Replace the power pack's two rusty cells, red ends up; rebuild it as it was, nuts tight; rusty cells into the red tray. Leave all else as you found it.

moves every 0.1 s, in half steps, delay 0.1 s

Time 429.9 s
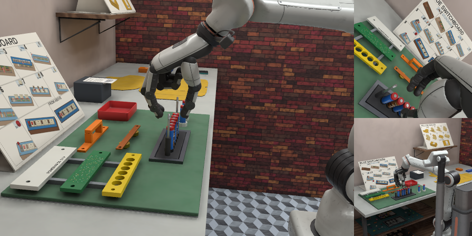C518 R501568460503598517401501513038t526539677i532596678m508601678r486557594l470556584e635519456

Ri498497500m498506501
Ri498497500m499505500
Ri499497500m499505500
Ri500496500m500505500
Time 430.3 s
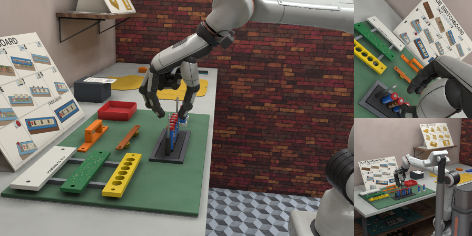C518 R501568460503598517401501513037t529542677i530593678m506608678r486557594l470556584e635519456

Rm500506500
Rm500506500
Rm500506500
Rm500506500
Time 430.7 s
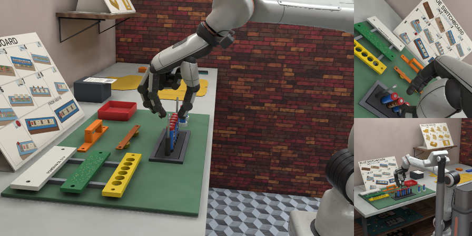C518 R501568460503598517401501513039t529542677i530590678m506616679r486557594l470556584e635519456

Rm500506500
R501502501m500506500
R501518501m500505500
R500534500m500505500
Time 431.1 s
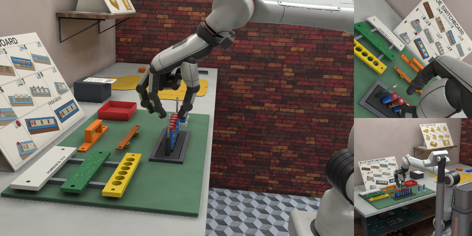C518 R501571460503598517401501513043t530542677i530590678m506624679r486557594l470556584e635519456

R500536500m500504500
R501526501
R501514501
hold
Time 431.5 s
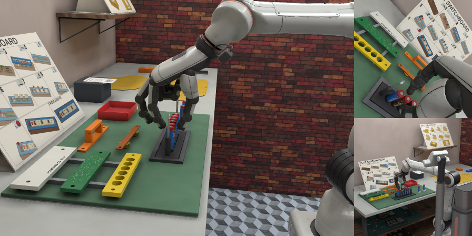C518 R501576460503598517401501513045t530542677i530590678m506627678r486557594l470556584e636519456

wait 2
Rt500507500i500497500
hold
Rt500505500i500497500
Rt500501500i500497500
